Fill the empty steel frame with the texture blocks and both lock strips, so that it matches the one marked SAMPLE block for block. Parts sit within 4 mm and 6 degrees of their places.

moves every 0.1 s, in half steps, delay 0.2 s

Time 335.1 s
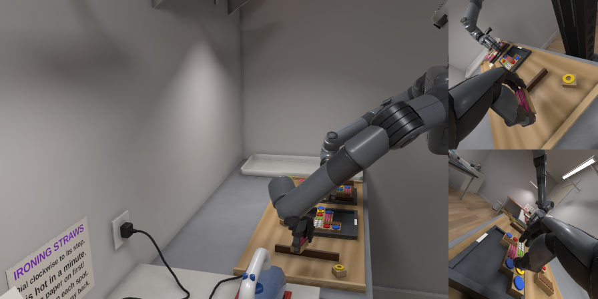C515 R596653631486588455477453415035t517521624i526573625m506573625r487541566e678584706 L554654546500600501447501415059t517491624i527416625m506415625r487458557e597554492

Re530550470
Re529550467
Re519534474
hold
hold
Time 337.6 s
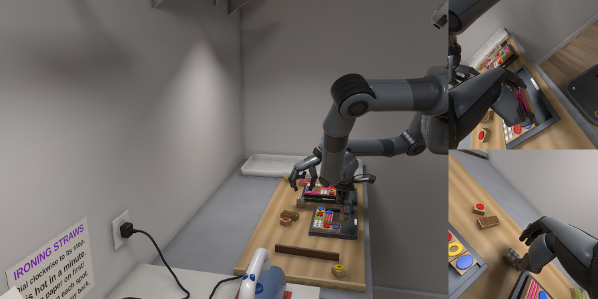C515 R574653662496600500400496505042t516517624i526577625m506576625r487541566e688614678 L605656602498600492471492405059t516491623i527416625m506415625r486457557e580542527

R497512503 Lt502489500
R501508502500502500500
L503500501
hold
hold
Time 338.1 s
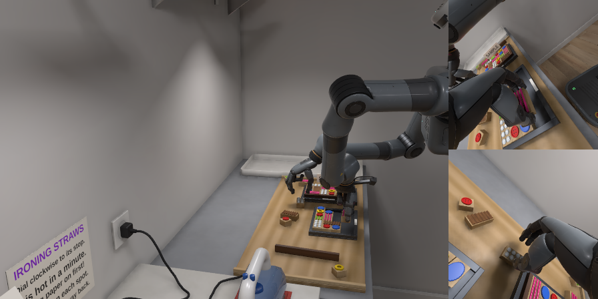C515 R573657664499600501401499516042t516517624i526576625m506576625r487541566e685616675 L605657603498600492471492405059t517491623i527416625m506415625r486457557e580542528

hold
R500512500 L499512492498498501500
R503524501 L497526486
R503536503501500497500 L497532491498500501500
R503542503 L497532497
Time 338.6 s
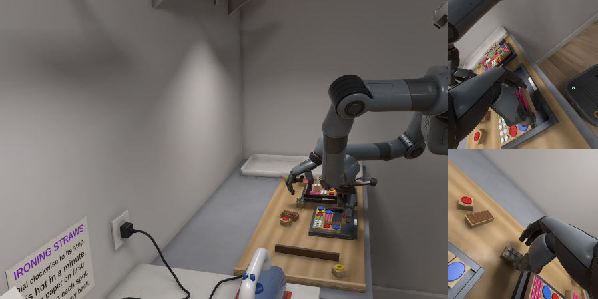C515 R573659664499600501401499516042t516517624i526576625m506576625r487541566e686616675 L605659601498600491472491404059t517491624i527416625m506415625r486457557e580543529

R500540500 L498528501
R500534500 L498522501
R500522500 L496514501
R502512499 L492506503t500488500i500506500
R502506499 L492502501
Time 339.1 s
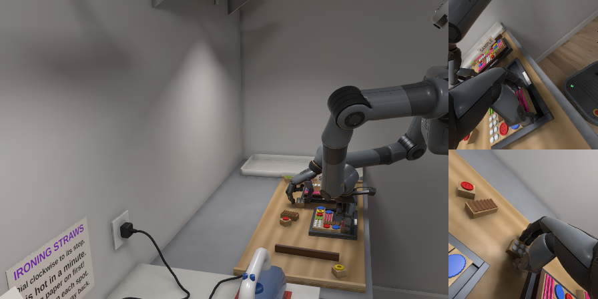C515 R573669664500600501401500516042t516517624i526576625m506576625r487541566e686617673 L605667601498600490472490405059t517491624i527416625m506415625r486457557e580550529

hold
hold
Rt500503500i500497500m500497500 Lt499491500i500504500m500503500
Rt500509500i499492500m500491500 Lt499497500i500502500m500501500
R498500501t500502500i500497500m500497500 L494504500t500501500i500499500m500499500
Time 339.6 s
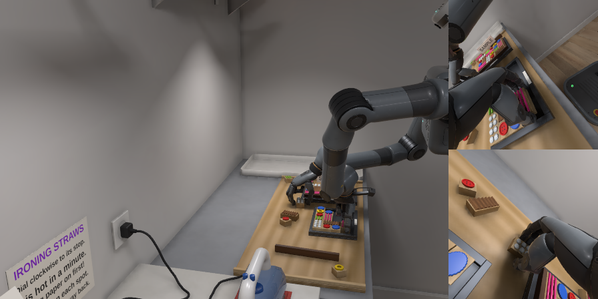C515 R574670664500600502401500516042t516517624i526576625m506576625r487541566e686617673 L604667601498600491472490405059t518491624i527416625m506416625r486457557e580551528

Rt501506499i500498499m500498499r500500499 Lt500501500i500499500m500499500
Rt500501500i500498500m500498500r500499500 Lt500502500i500498500m500498500
Rt500504500i500496500m500495500 Lt499502500i500497500m500497500
Lt499504500i500496500m500496500
Rt500501500i500501500m500500499 Lt499504500
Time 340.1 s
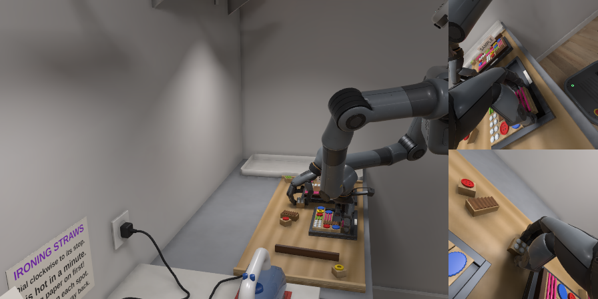C515 R574670664500600502401500516030t517524623i526571624m506571624r487540566e686617673 L604667601498600490472490405063t519493624i527414625m506413625r486457557e580551529

Rt501505499i500499500m500499499r500501499 Lt499504500
Rt501510498i500497499m500497499r500500497
Ri500496499m500496499 Lt499502500
Rt501510498i500494499m500494499r500500497
Rr500500497 L503500501500500500500
R500494500r500500497 L508498504491500503500
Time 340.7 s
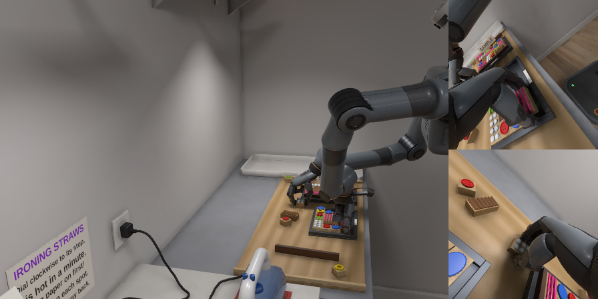C515 R573670664500600502401500516028t517525623i526570624m506570624r487540564e686617673 L603667601498600490472490405071t518498624i527410625m506410625r486457557e580551529

R500484500r500500497 L508496504483500506500t500499500
R501470502 L499496496487500505500t500498500r500501502
R501458502m500495498r500501497 L495498485r500501505
R499450498 L494500477r500501505
R500450494 L493500475r500501505
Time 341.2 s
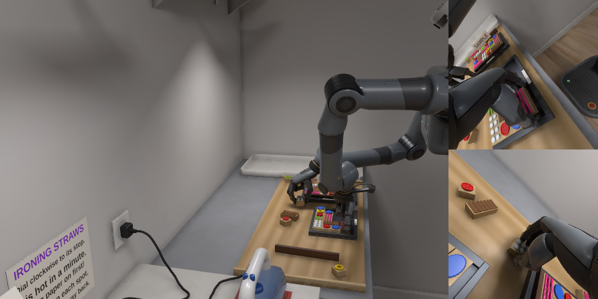C515 R573666665500600501401500516027t517525624i526569625m506569625r487540560e686617673 L604667601495598482472481406071t518498624i527410625m506410625r486457557e579543542

R499462496r500501499 L494500483r500501504
R501476502 L497500492i500501500r500501503
R501486504 L499500496m500503500
Rr500501499 Li500504501m500504500
L500500500
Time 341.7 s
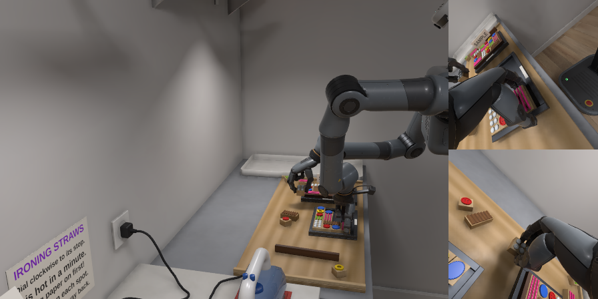C515 R573656664500600502401500516027t517525624i526569625m506569624r487542557e685616675 L603667597495598482472482406073t518497624i528407624m506407625r487459564e579543537

L501496504i500505500m500505499
L504488505
L505478502i500504500
L504462501i500503500m500503500
L503452501
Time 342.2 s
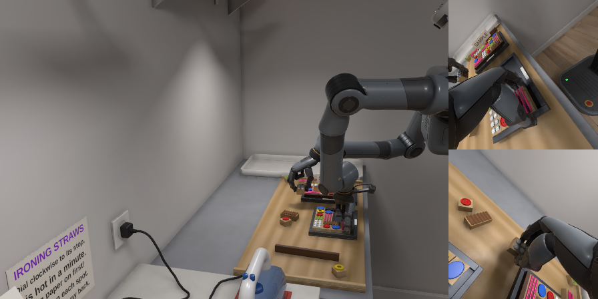C515 R573655664500600502401500516027t517525624i526569625m506569624r486543556e685616676 L603666597495598482472481406070t518497624i528410625m506409624r487459565e579542538

L501456502i500499500m500500501
L500466500t499500500i500498500m500498501r500500501
L500478500
L500490500i500498500m500498500r500500502
Li500499500
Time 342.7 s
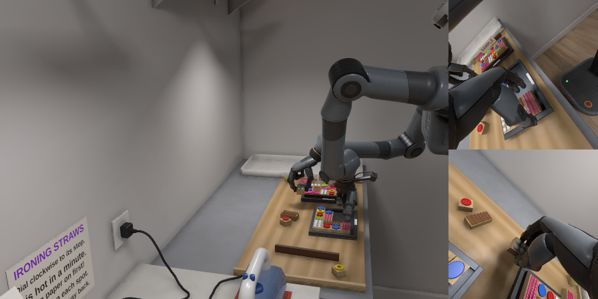C515 R573655664500600502401500516027t517525624i526569625m506569624r486543556e685616676 L604656598495598482473481406068t518497624i527412625m506412625r487459565e581532537

hold
hold
R506494492500492500500 L495492487500496500500t500496500i499506500m500506500
R514490480501482502500 L490486472502492499500t500490500i499511500m500511500
R523488469499472504500 L484486448504488499500t500490500i499512500m500512500
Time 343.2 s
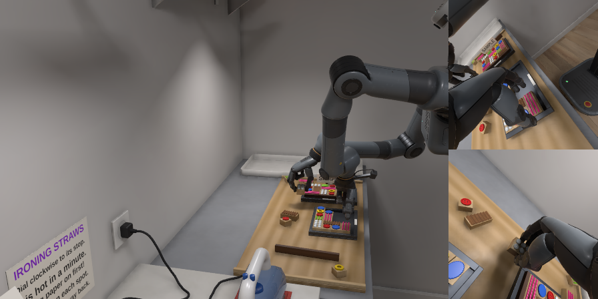C515 R574655664500600502401500516027t517525624i526569625m506569624r486543556e685616676 L603654597495598482473481406070t517497624i527411625m506410625r487459567e581531536

R532490457500462506500 L479490427504484501500t500490500i500505500m500505500
R537494449500454506500 L471494411506480500500t500498500i500504500m500504500
R542498445498448507500e531472540 L467498401508478497500t500498500e562540334
R543500442496446508500 L466500397508476499500t500502500i500501500m500501500e590550328
R545500442496444506500 L463502394506474500500t500496499i500502499m500503499r500500499e606542355
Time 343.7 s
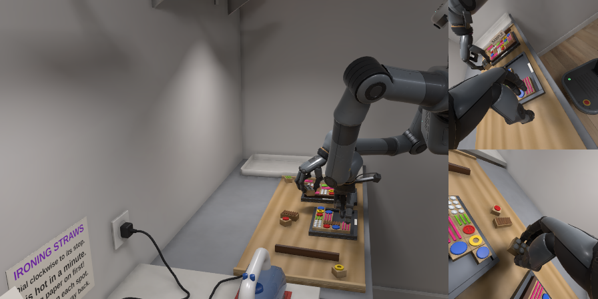C515 R581653654495600501402495482027t517525624i526569625m506569624r486543556e692613681 L598651580498599486487486402047t517486624i526422625m506422625r487459567e586530514

R545500442496444506500 L465502394506474500500t500498500i500501500m500501500r500501500
R544500444494446506500 L465500394506476500500t500497500i500502500m500502500
R542500445493446505500 L465502396507476502500i500499500m500499500
R540500446493444505500 L467504399507476502500i500499500
R540502444493444505500 L471510411505480502500m500499500
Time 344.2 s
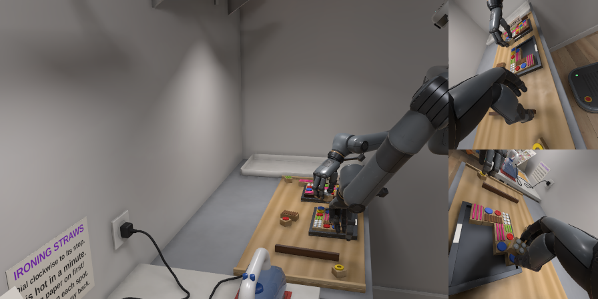C515 R592653639490599495421489440027t517525624i526569625m506569624r486543556e697604692 L589651555501600493507493401043t517483624i526424625m506424625r487460567e613539478

R540504444492446503500 L476516426505484502500
R536508451492452501500 L483522447503488503500
R530512460494460500500 L491522467501492502500
R521518469496470499500 L495516485
R514518478496478501500 L498510494500498500500
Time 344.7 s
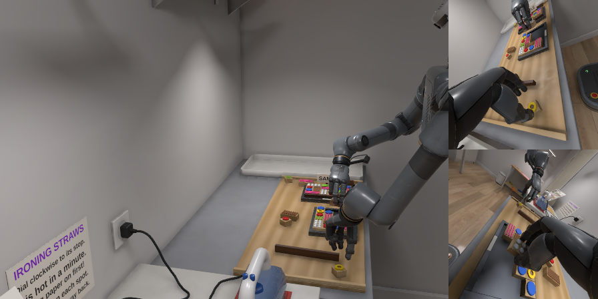C515 R603654624491598484460482410027t517525624i526569625m506569624r486543556e690597698 L582654533500600499525499403043t517483624i526424625m506423625r487460567e625537472

R509516488498488501500
R503510497
R502506499499498498500 L501500502
hold
hold
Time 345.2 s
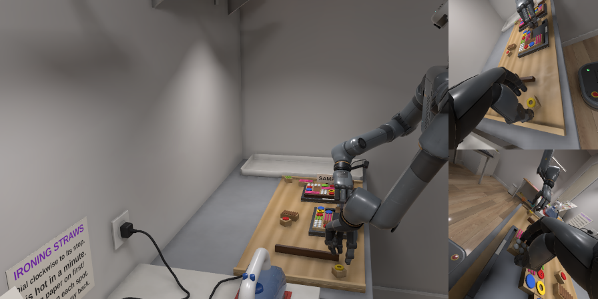C515 R607658618494598480476479405027t517525624i526569625m506569624r486543556e686598697 L581656531500600499527499404043t517483624i526424625m506423625r487460567e625538472

hold
R494510494499502503500 L501512502
R488520489498502505500 L500524506503500501500
R489528493 L500536506
R493530498 L500544506502500499500
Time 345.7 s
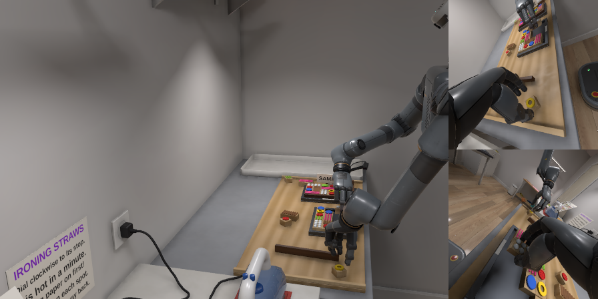C515 R606660617493598479476478405027t517525624i526569625m506569624r486543556e686599697 L581658532500600499527499404043t517483624i526424625m506423625r487460567e624539472

R498528501 L499540504
R500524500t500510498i500496499 L499532503
R496514501 L501522502
R492508503t500508498i500497499m500497499 L501512502t500497500i500502500m500503500
Rt500503500i500499500m500499500 L500506500t500491500i499508500m500509500
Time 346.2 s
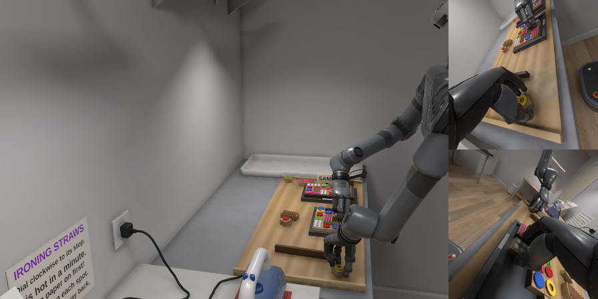C515 R604667617492597479476478406027t517525624i526569625m506569624r486543556e685602694 L581668533500600501527501404043t517483624i526424625m506423625r487460567e621548472

R497500503t500499500i500501500m500501500 Lt500495500i499506500m500506500
Rt500498500i500501500m500501500 Lt500495499i500502500m500502499r500500499
R498500501t500498500i500502500m500502500 Lt500499500i500501500m500502500r500499500
Rt500498500i500502500m500502500 Lt500496500i500505500m500505500
Rt500498500i500502500m500502500 Li500505500m500504500
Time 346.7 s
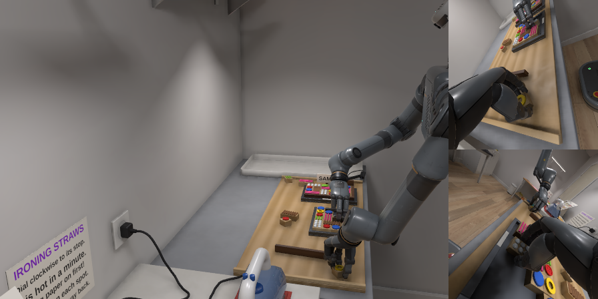C515 R603667617492597479476478406030t517523624i526571625m506570625r486543556e684602694 L581669533500600501527501404031t517476624i526429625m506429624r487460566e621550472

Ri500501500 Lt500499500i500501500m500501500
Rr500498504 Lt500494498i500500499m500501499r500500499
Rt500499500r500499505 Lt501490498i500502499m500503499r500500497
Rr500500506 Lt501488497i500505499m500505498
Rr500499506 Lt501490498r500500497
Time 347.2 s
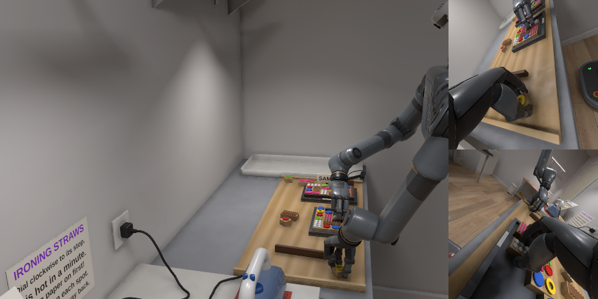C515 R603668617492597479476478406034t517521624i526573625m506572625r487542558e684602693 L581669533500600501527501404029t517476624i526430625m506431625r487459566e621550472

R503500501498500501500r500499505 L500498500t501490498m500506498r500500497
R506496504484500503500 L500492500r500500497
R506490506470502506500r500500502 L500484500r500500497
R505490509465502508500 L501472502
R506490506468502507500 L503458501r500500497
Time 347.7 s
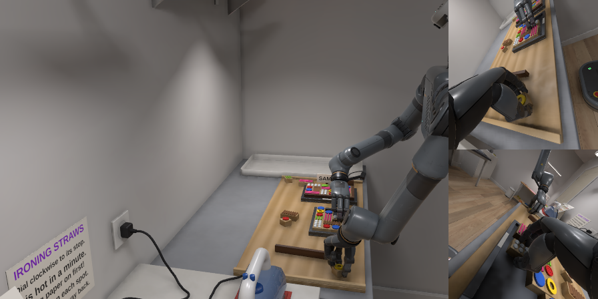C515 R604667617491595472476470408035t517521624i526573625m506573625r487541566e685602694 L581668533500600501527501404027t517475623i526431625m506431625r487459561e621549472

R501494496480502505500 L502450499
R497498484 L500452500
R493500479 L500464500r500499498
R493500479 L500476500
R491500482 L500488500
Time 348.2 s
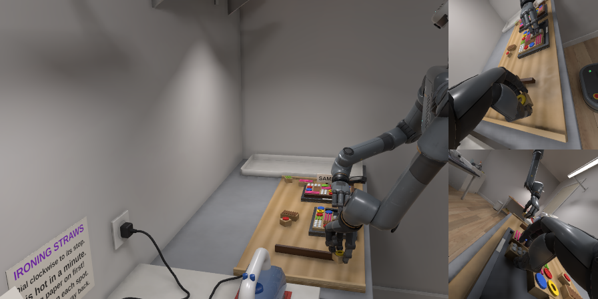C515 R604665616486588455477453415035t517521624i526573625m506573625r487541567e690604692 L581657533500600500527500404027t517475623i526431625m506431624r487459558e624540472

R494500483 L500494500
R495500487
R497500491
hold
hold
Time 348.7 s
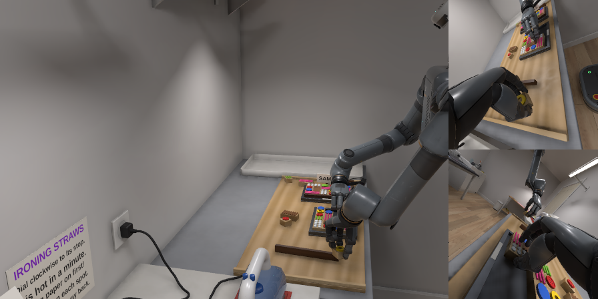C515 R602665611486588455476453415036t517520624i526573625m506573625r487541567e687606690 L581654533500600501527500404027t517475623i526431625m506431624r487458557e625538472

R503498503
R505496507
R505488509t500502500
R506478506t500501500
R506468504
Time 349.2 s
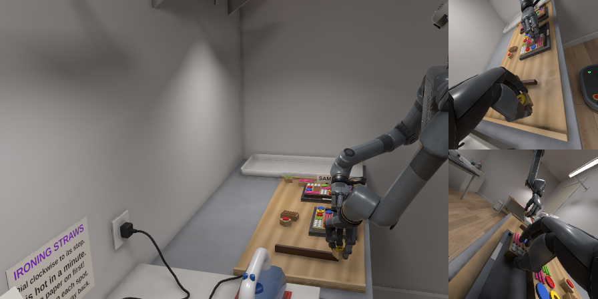C515 R603664612486588455476453415036t517520624i526573625m506573625r487541567e688605690 L581654533500600501527501404027t517475623i526431625m506431625r487458557e625538472

R503460503
R500460500
R500468500
R500480500
R500490500
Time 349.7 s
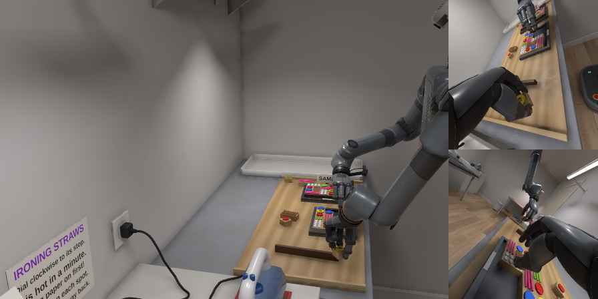C515 R603655613486588455476453415035t517521624i526573625m506573625r487541567e690602694 L581654533500600501527501404027t517475623i526431625m506431624r487458557e625538472

hold
hold
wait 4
Le507508495
hold
Le509510495
